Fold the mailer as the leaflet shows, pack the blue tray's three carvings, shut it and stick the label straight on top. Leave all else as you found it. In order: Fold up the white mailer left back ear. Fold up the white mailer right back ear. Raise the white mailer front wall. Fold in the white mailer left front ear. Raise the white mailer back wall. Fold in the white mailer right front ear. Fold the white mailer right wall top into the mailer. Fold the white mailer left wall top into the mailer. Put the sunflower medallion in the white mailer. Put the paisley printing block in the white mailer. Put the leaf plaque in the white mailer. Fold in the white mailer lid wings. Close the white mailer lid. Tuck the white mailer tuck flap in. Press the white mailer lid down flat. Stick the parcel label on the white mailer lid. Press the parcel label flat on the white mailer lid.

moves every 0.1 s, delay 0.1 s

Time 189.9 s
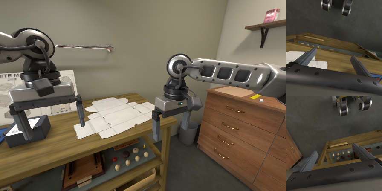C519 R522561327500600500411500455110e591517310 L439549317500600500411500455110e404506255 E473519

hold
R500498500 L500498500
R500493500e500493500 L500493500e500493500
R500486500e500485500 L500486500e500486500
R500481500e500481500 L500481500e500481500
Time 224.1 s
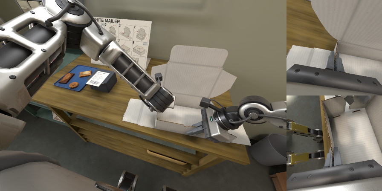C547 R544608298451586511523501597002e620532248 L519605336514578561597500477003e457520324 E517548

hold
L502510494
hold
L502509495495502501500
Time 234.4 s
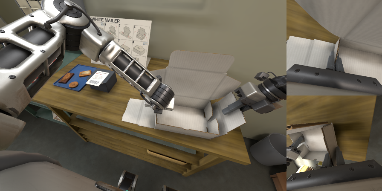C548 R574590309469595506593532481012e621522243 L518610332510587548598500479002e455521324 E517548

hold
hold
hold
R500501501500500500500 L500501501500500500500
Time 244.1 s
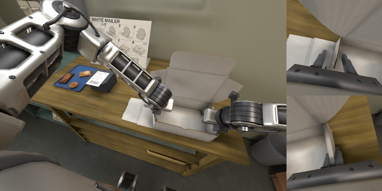C548 R570611311511591540596500472008e617528253 L517607329513588546596500474050e452517324 E517548

L483462492495501501500e472471494
L471472499491500501500e459477493
L462483505488501501500
L458494507485502502500
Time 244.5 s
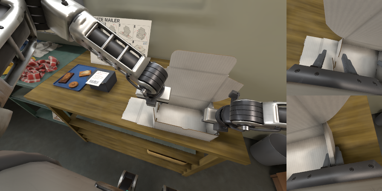C548 R570611311511591540596500472008e617527254 L507592328512592538596499473050e434507321 E517548

L459504507484501502500
L465517507484501502500
L469529505484501502500
L473536504485502502500
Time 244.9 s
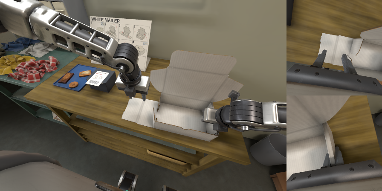C548 R570611312511591540596500472008e617527254 L490596330510598514596494471050e417513317 E517548

L476539504487502502500e487528500
L487536502492501501500e495527502
L498529500
L503516500
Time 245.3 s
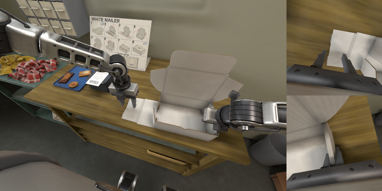C548 R571610311511591540596500472008e617526254 L482611331509600498595491471050e415523318 E517548

hold
L501502501
L501502501500500500500
L502502501
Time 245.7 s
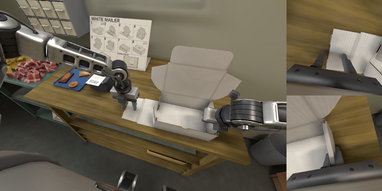C548 R570610312511591540596500472008e617527254 L482613331508600498595492471050e416524319 E517548

L507502499500499500500
L513501498500498499500
L512498497
L506494498500499499500
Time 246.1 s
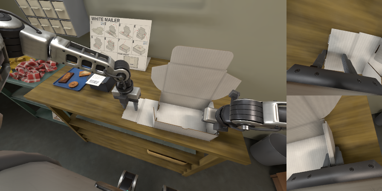C548 R571610312512591540596500472008e617526254 L484613331507600499596493473051e418524320 E517548

L507486498500500498500
L509479498
L514475497499500497500
L517475496499500496500
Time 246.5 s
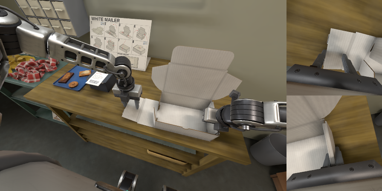C548 R571610311512591540596500472008e617526253 L486606330507600499596493473051e418520319 E517548

L515483496499500496500
L508495498499500495500
L492513502497500489500
L480528505495501483500e462523483
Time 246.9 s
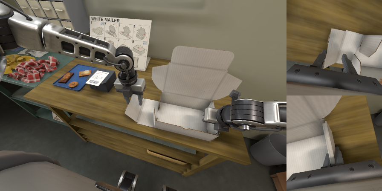C548 R571610311512591540596500472008e617526254 L488601330513599498595487473051e413521317 E517548

L484527504495500481500
L496514502495500481500
L505502498495500482500
L510492496495500482500
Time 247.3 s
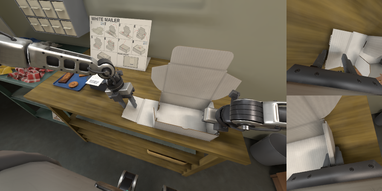C548 R571610311511591540596500472008e617526254 L484610331540591489588459475050e401530310 E517548

L515481496495500482500
L519475495496500482500
L516483495497500488500
L507495498
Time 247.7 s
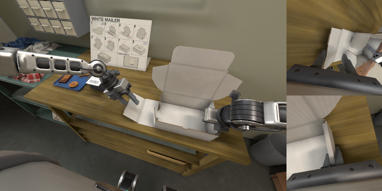C548 R571611311512591540596500472008e617526254 L489602329561578484575437479050e396533306 E517548

hold
hold
hold
hold
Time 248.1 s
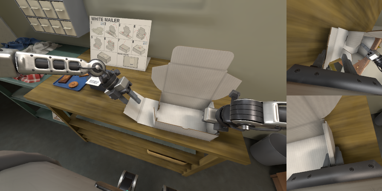C548 R571611311512591540596500472008e617526254 L490601329562576484574436479050e396533306 E517548

L505508499500500500462
L509515498
L514521496
L516520496
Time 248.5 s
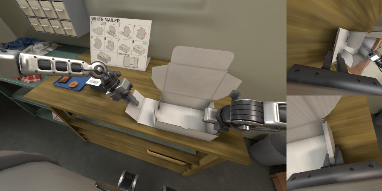C548 R571611312512591540596500472008e617526254 L492605328562576484574436479012e399535309 E517548

L512497497
L508471498500500501500
Re499506501 L512463497502501508500e510471508
L518468496504501515500
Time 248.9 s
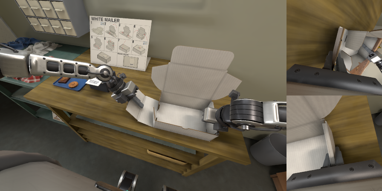C548 R570611312511591540596501472008e617527253 L497601326561578484575437479012e403530311 E517548

L525474495505500518500
L528481493505499519500
L532486492505499519500
L532491493504500517497
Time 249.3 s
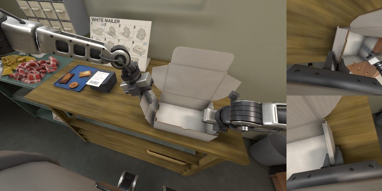C548 R570612311510591540596502472008e617528253 L508592323537593491589462475013e424516320 E517548

L520496495503500510509
L507498498
L501500500e500498499
Le499497498
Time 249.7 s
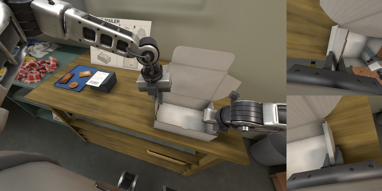C548 R570612311510591540596502472008e617528253 L515590321524597494593475474012e434512322 E517548

L501499500
hold
hold
hold
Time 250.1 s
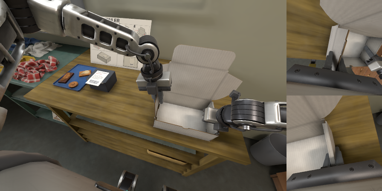C548 R570611311510591540596502472008e617527253 L515589321524597494593475474012e434511322 E517548

L485489505497500491538
L468478510495500484500
L457481512495500481500
L455492512495500481500
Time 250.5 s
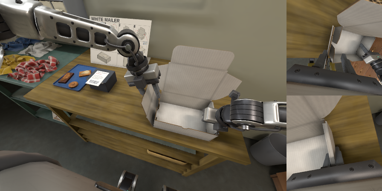C548 R571611311512591540596500472008e617527254 L503582325543590489586456476050e412516315 E517548

L454502512495500482500
L454510513495500482500
L458521512497499482500
L465531510499497482500
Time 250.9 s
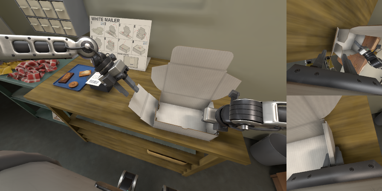C548 R570611312512591540596500472008e617527254 L483586330567573484570432480050e389529299 E517548

L482539506501495483500
L500542501502494486500
L524529494502496493500e509510511
L544511489
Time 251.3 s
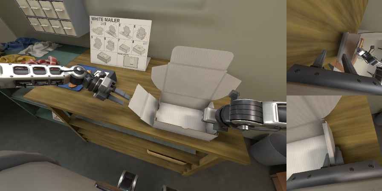C548 R571611312512591540596500472008e617527254 L483602330581558491556419484050e388537297 E517548

L553498487501500500500
L553492486
L551484486
L546478488
